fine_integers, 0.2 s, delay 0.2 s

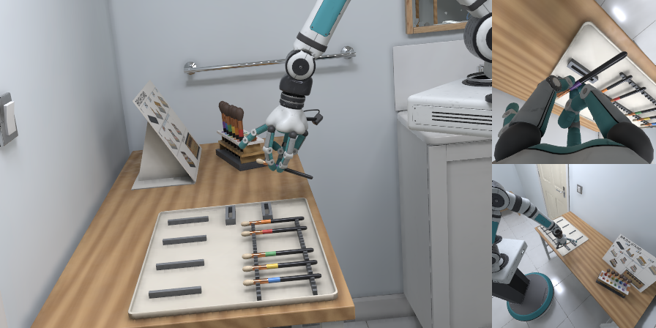R 456 338 120, 22 18 -96, -47 88 5, 11, tips 0 -11 148, -20 7 93, 9 12 148, -8 12 148, -109 -35 131. Base. Camera -679 1520 571, 70 -66 -26, -70 -71 -10
45635,33815,12023,-6789,27916,1749,1067,0,-1084,14806,-1967,664,9349,858,1182,14821,-823,1201,14831,-10900,-3526,13103,0,0,0

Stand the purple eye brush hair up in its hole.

52953,25962,14118,-4371,26544,2069,0,0,-838,14620,-1973,664,9322,786,1048,14697,-816,1088,14710,-11040,-3564,12973,22,5,0
